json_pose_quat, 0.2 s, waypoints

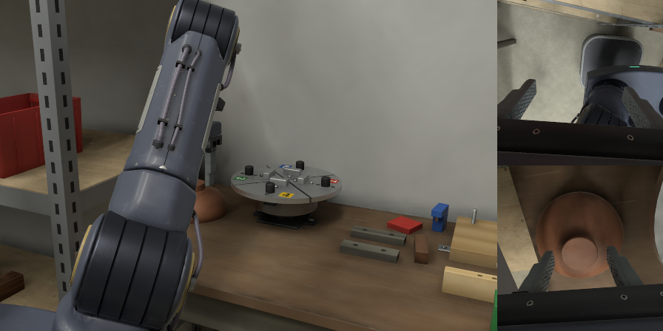R 565 -39 76, 0 0 -100, -14 -99 0, 66. L 229 267 251, 0 0 -100, 0 -100 0, 110. Base. Camera -397 -490 414, 91 31 -28, 33 -94 1
{"right": {"position": [0.565, -0.039, 0.076], "rotation": [0.000, 0.997, -0.072, -0.002], "gripper": 0.066}, "left": {"position": [0.229, 0.267, 0.251], "rotation": [0.000, 1.000, 0.000, -0.001], "gripper": 0.110}, "base": [0.000, 0.000, 0.000]}

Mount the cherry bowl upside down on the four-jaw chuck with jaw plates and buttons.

{"right": {"position": [0.565, -0.039, 0.069], "gripper": 0.026}, "left": {"rotation": [0.000, 1.000, 0.000, 0.000]}}
